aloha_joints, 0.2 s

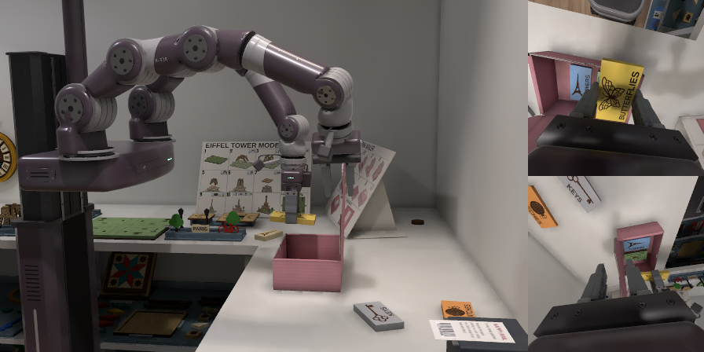R joints 8 53 18 44 -156 -68 71, 614 -180 1008, 3 38 -92, -100 -1 -4, 36. L joints -18 41 29 75 -2 37 22, 482 54 896, -3 3 -100, -3 100 3, 57. Torso joints 760. Base. Camera 680 -1350 1208, -19 97 -15, 98 19 -2
[-0.319, 0.720, 0.507, 1.309, -0.034, 0.638, 0.380, 0.60, 0.138, 0.929, 0.308, 0.763, -2.717, -1.194, 1.247, 0.38, 0.760, 0.000, 0.000, 0.000]

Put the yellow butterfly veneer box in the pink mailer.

[-0.389, 0.835, 0.464, 1.180, -0.037, 0.623, 0.435, 0.58, 0.138, 0.929, 0.308, 0.763, -2.716, -1.194, 1.246, 0.38, 0.760, 0.000, 0.000, 0.000]
